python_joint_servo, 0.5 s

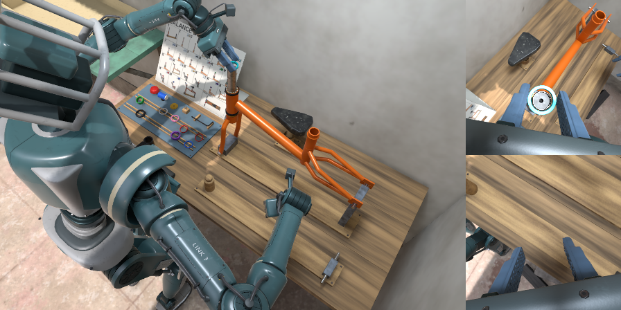R joints 88 107 -105 120 -85 57 -37, 317 -426 199, 26 26 -93, 71 -70 0, 54. L joints 89 8 -60 81 -100 84 7, 512 -99 455, 25 -52 -81, -90 -44 0, 38. Torso joints 399. Base. Camera -114 -582 1106, 45 35 -82, 61 -79 0
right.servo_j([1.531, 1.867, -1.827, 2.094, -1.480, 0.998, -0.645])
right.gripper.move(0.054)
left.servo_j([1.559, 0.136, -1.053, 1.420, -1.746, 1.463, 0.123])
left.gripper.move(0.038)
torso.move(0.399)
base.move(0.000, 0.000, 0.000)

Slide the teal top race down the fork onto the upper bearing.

left.servo_j([1.460, 0.174, -1.106, 1.498, -1.808, 1.388, 0.137])
left.gripper.move(0.032)
